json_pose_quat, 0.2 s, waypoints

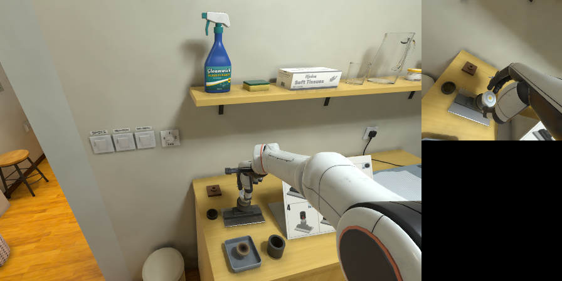R 653 161 1026, 0 0 -100, 97 24 0, 50, tips 21 30 176, 34 101 177, 9 102 177, -14 59 81, -31 59 74. Base. Camera 31 176 1599, 86 18 -48, 20 -98 0
{"arm": {"position": [0.653, 0.161, 1.026], "rotation": [0.002, 0.617, 0.787, -0.001], "gripper": 0.050, "thumb": [0.021, 0.030, 0.176], "index": [0.034, 0.101, 0.177], "middle": [0.009, 0.102, 0.177], "ring": [-0.014, 0.059, 0.081], "little": [-0.031, 0.059, 0.074]}, "base": [0.000, 0.000, 0.000]}

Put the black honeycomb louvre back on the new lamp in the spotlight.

{"arm": {"rotation": [0.005, 0.617, 0.787, 0.000], "gripper": 0.068, "thumb": [0.022, 0.021, 0.176], "index": [0.034, 0.110, 0.178], "middle": [0.009, 0.111, 0.178], "ring": [-0.014, 0.057, 0.088], "little": [-0.031, 0.057, 0.080]}}
